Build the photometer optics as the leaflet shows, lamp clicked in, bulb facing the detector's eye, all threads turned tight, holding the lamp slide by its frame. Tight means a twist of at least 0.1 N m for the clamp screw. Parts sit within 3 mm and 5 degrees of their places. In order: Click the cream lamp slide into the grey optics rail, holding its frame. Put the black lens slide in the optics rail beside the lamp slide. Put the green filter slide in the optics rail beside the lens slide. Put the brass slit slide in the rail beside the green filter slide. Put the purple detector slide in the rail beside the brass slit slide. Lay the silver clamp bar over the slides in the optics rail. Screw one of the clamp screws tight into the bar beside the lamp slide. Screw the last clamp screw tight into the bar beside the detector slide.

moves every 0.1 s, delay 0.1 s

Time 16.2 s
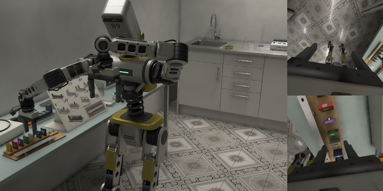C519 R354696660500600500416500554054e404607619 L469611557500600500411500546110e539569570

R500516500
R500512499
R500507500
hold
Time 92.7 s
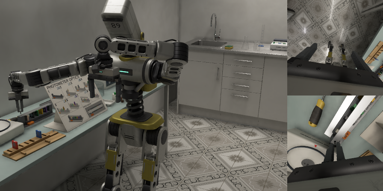C519 R321686717500600500594500533009e367618663 L469611557500600500411500546110e539569570

R500506501
R500506500
R500506500
R500506500
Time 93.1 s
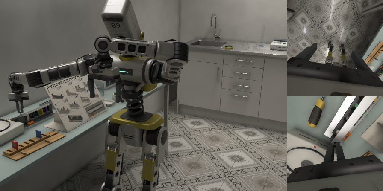C519 R321688717500600500595500533009e367619663 L469611557500600500411500546110e539569570

R500505500
R500505500
R500505500
R500504500
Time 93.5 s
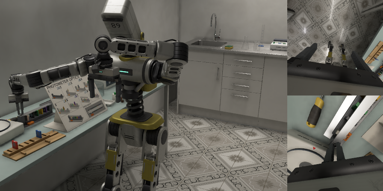C519 R321691717500600500595500533009e367620664 L469611557500600500411500546110e539569570

R500503500
R500500500
hold
hold
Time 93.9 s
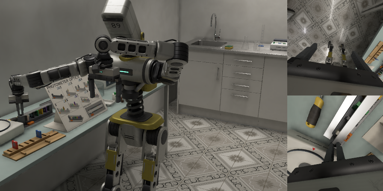C519 R321692717500600500595500533009e367621664 L469611557500600500411500546110e539569570

hold
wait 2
R500500500500524500500
R500501501500548500500
R500501501500559500500
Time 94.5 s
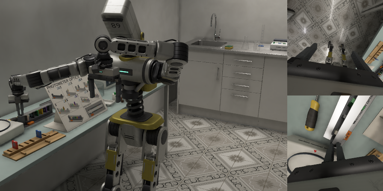C519 R321692717500600500599500510009e367620664 L469611557500600500411500546110e539569570

R500501501500560500500
R500501500500560500500
R501501500500559500500
R501501501499559500500
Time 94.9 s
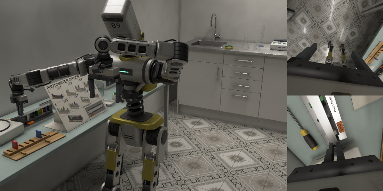C519 R321692717500600500572500431009e367619664 L469611557500600500411500546110e539569570

R501501501499560500500
R501501501500560500500
R501501501500560499500
R501501500500560499500
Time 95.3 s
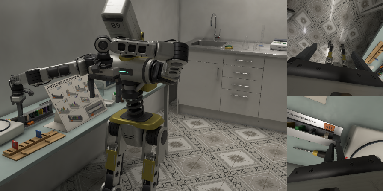C519 R321692717499600500494500400009e367617664 L469611557500600500411500546110e539569570

R501501501500560500500
R501501501500560500500e500502500
R501501501499560500500
R501501500499560500500
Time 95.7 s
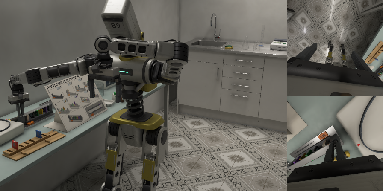C519 R321692717500600500419500441009e367617664 L469611557500600500411500546110e539569570

R501501500499560499500
R501501500500560499500
R501501500500560500500
R501501500500560500500
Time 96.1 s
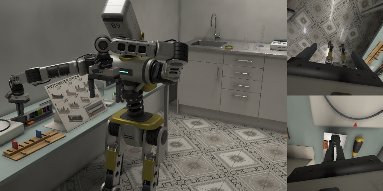C519 R321692717500600500403500524009e366616665 L469611557500600500411500546110e539569570

R501501500499559500500
R501501500499559500500
R501501500499560499500
R501501500499560499500
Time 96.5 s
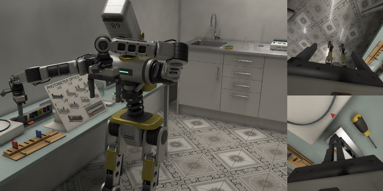C519 R321692717499600500456499590009e366615665 L469611557500600500411500546110e539569570

R501501500499560500500
R501501500500560500500e500503500
R500501500499556499500
R500501500499535499500
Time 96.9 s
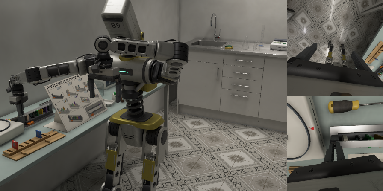C519 R321692717500600500540500592009e366615665 L469611557500600500411500546110e539569570

R500501501500514500500
hold
hold
R500501501500476500510
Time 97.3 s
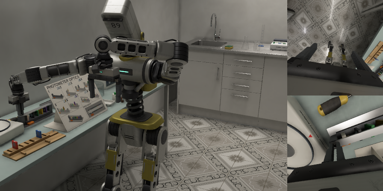C519 R321692717500600500559500581009e366615665 L469611557500600500411500546110e539569570

R500501501500452500500
R500500500500442500500
R500500499501442500500
R500500499501442500500
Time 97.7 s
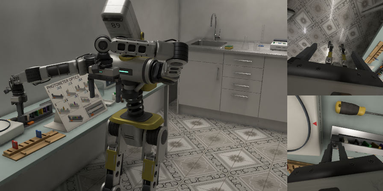C519 R321692717500600500498500600019e366615665 L469611557500600500411500546110e539569570

R500500500500442500500e501504499
R500500501500442500500
R500500500500442500500
R500500500500443500500
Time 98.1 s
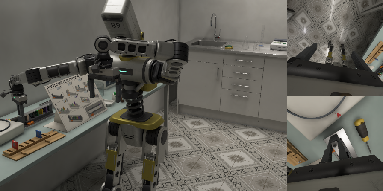C519 R321692717500600500424500565019e366616665 L469611557500600500411500546110e539569570

R500500500500443500500
R500500500500442500500
R500500500500442500500
R500500500500442500500
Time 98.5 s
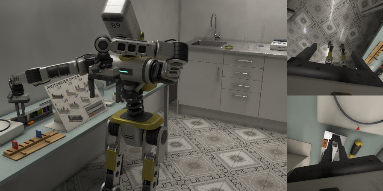C519 R321692717500600500401500487019e366616665 L469611557500600500411500546110e539569570

R500500500500442500500
R500500500500442500500
R500500500500442500500e501505499
R500500500500442501500
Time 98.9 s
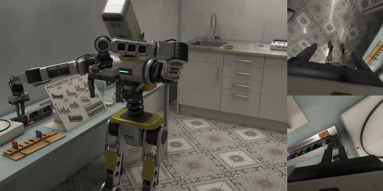C519 R321692717500600500444500417019e366616665 L469611557500600500411500546110e539569570

R500500500500443501500
R500500500500443500500
R500500500501442500500
R500500500500442500500
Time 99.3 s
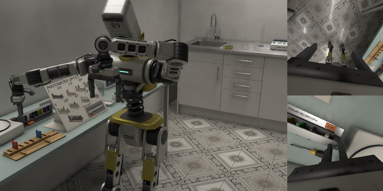C519 R321692717500600500525500403019e367618665 L469611557500600500411500546110e539569570

R500500500500442500500
R500500500500442500500
R500500500500446500500
R500500500500466500500
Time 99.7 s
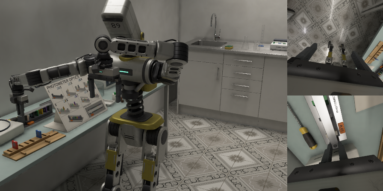C519 R321692717500600500589500454019e367619664 L469611557500600500411500546110e539569570

R500500500500487500500
hold
hold
R500500500500524500481
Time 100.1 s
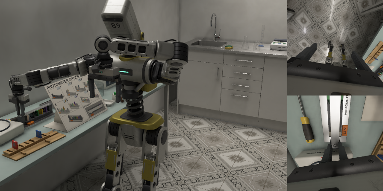C519 R321692717500600500596500473019e367619664 L469611557500600500411500546110e539569570

R500500500500547500500e500501500
R500500500500557500500
R500500500500557500500
R500500500500558500500
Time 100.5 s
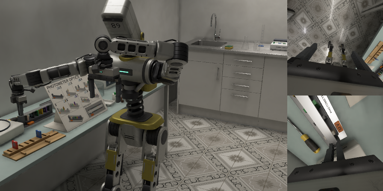C519 R321692717500600500561500421009e367619664 L469611557500600500411500546110e539569570

R500500500500558500500
R500500500500558500500
R500500500500558500500
R500500501500558500500
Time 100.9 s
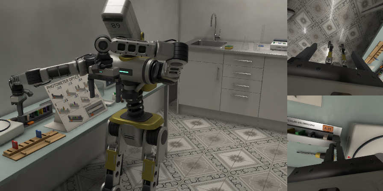C519 R321692717500600500481500402009e367617664 L469611557500600500411500546110e539569570

R500500501500558500500
R500500501500558500500
R500500501500558500500
R500500501500558500500
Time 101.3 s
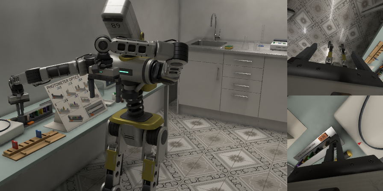C519 R321692717500600500414500449009e366616665 L469611557500600500411500546110e539569570

R500500501500558501500
R500500501500558501500
R500500501500558500500e501502499
R501500501500558500500
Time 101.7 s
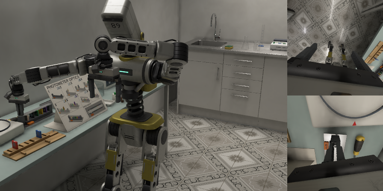C519 R321692717500600500405500530009e366616665 L469611557500600500411500546110e539569570

R501500501500558500500
R501500501500558500500
R501500501500558500500
R501500501499558500500
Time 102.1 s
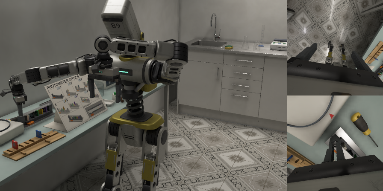C519 R321692717500600500459500591009e366616665 L469611557500600500411500546110e539569570

R501500501499558500500
R501500501500558500500
R501500500500554499500
R501500500499534499500
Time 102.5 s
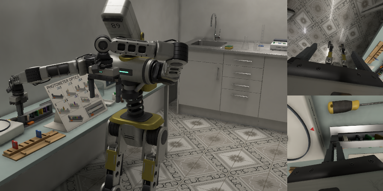C519 R321692717499600500541500591009e366615665 L469611557500600500411500546110e539569570

R501500500499513500500
R501500500500502500500
hold
R501500500500496500510
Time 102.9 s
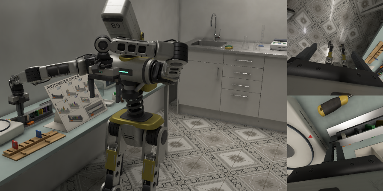C519 R321692717500600500559500581009e366615665 L469611557500600500411500546110e539569570

R501500500500476500500
R500500500500454500500
R500500499500444500500e501504499
R500500499500442500500
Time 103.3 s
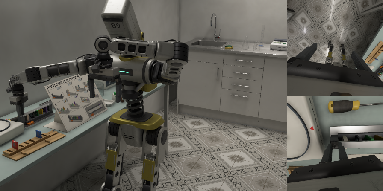C519 R321692717500600500519500598019e366615665 L469611557500600500411500546110e539569570

R500500500501442500500
R500500500501442500500
R500500500500442500500
R500500500500442500500
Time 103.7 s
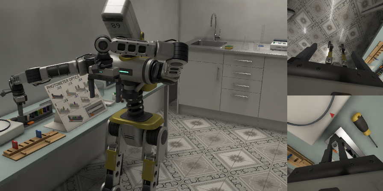C519 R321692717500600500439500579019e366616665 L469611557500600500411500546110e539569570

R500500500500442500500
R500500500500442500500
R500500500500442500500
R500500500500442500500e501504499
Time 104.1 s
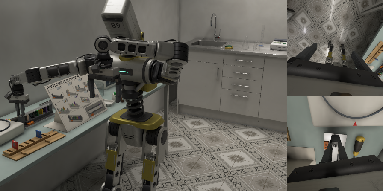C519 R321692717500600500400500507019e366616665 L469611557500600500411500546110e539569570

R500500500500442500500
R500500500500442501500
R500500500500442501500
R500500500501442500500
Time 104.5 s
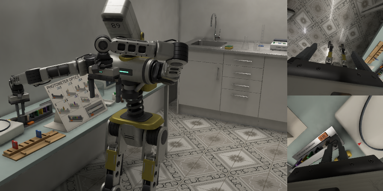C519 R321692717500600500429500430019e366617665 L469611557500600500411500546110e539569570

R500500500501442500500
R500500500500442500500
R500500500500442500500
R500500500500442500500
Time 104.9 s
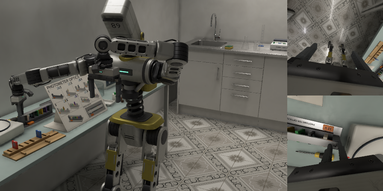C519 R321692717500600500505500400019e367617665 L469611557500600500411500546110e539569570

R500500500500442500500e502505498
R500500500500443500500
R500500500500443500500
R500500500500446500500
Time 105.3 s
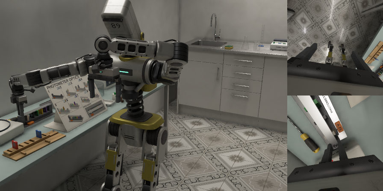C519 R321692717500600500578500437019e367619664 L469611557500600500411500546110e539569570

R500500500500465500500
R500500500500486500500
hold
hold
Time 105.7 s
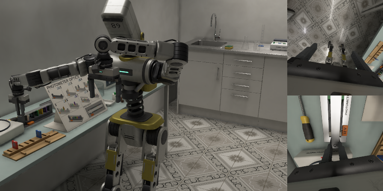C519 R321692717500600500597500475019e367619664 L469611557500600500411500546110e539569570

R500500500500524500481
R500500500500548500500
R500500500500558500500
R500500500500558500500
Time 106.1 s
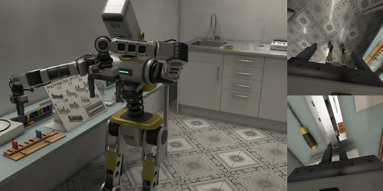C519 R321692717500600500577500436019e367619664 L469611557500600500411500546110e539569570

R500500500500558500500
R500500500500558500500
R500500500500558500500
R500500500500558500500
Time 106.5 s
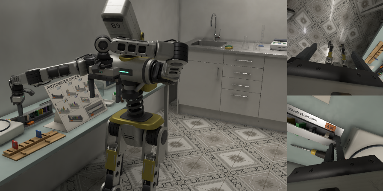C519 R321692717500600500503500400009e367617665 L469611557500600500411500546110e539569570

R500500501500558500500
R500500501500558500500
R500500501500558500500
R500500501500558501500
